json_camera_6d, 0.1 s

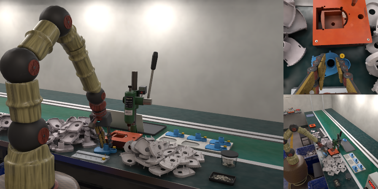R -173 237 1586, 11 84 53, 93 9 -35, 27. Base. Camera 596, 3 -98 -20
{"arm": {"position": [-0.173, 0.237, 1.586], "rotation": [0.344, -0.528, 0.776, 0.932, 0.095, -0.349], "gripper": 0.027}, "base": [0.000, 0.000, 0.000]}

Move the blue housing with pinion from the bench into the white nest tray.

{"arm": {"position": [-0.173, 0.232, 1.584], "rotation": [0.344, -0.528, 0.776, 0.932, 0.095, -0.349], "gripper": 0.016}, "base": [0.000, 0.000, 0.000]}
